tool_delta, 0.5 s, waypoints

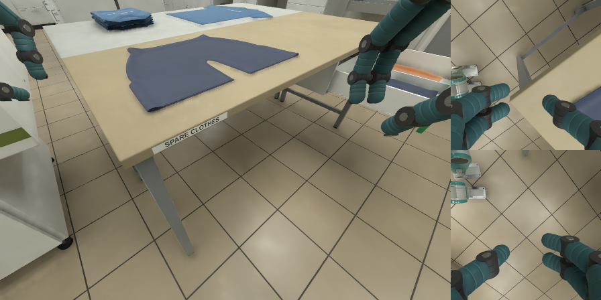R 168 101 166, 0 100 10, -1 -10 100, 34, tips 0 -26 146, 12 25 147, -12 25 147. L -272 102 232, 1 100 10, 0 -10 100, 34, tips 0 26 146, 12 -25 147, -12 -25 147. Base. Head 0 46. Camera 435, 0 72 70, 100 0 0

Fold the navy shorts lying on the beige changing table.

R500501500500500500501t500500500i500501500m500500500 L500501500500500500501t500500500i500500500m500500500 B516584447
